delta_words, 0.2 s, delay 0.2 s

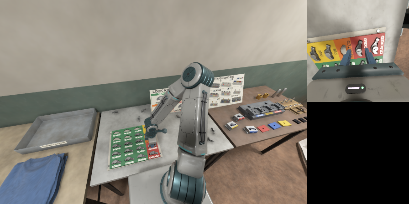R -12 740 363, 1 100 0, 18 0 -98, 42. Base. Camera 788, 0 68 73, 100 0 0

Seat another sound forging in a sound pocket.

R right 56 up 15 away 35 tipnear 3 cw 17 tipright 2 B500500500
